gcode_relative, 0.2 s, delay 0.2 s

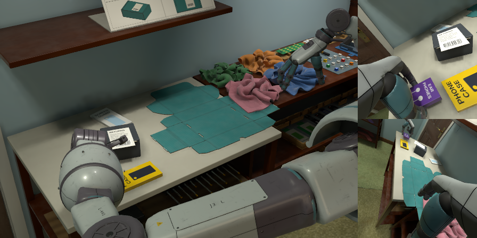R 682 -340 962, -3 -5 -100, 49 87 -5, 119, tips 21 -14 152, 30 130 154, 6 130 154. L 759 492 848, 1 -9 -100, -100 -5 -1, 35, tips 21 -20 153, 22 -95 154, 9 -55 79. Base. Camera -287 881 1732, 70 -48 -52, -57 -82 -2

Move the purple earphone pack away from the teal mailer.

T2 G91 G1 X-0.3 Y0.3 Z-5.3 A-0.1 B0.1 C0.3 S19.6
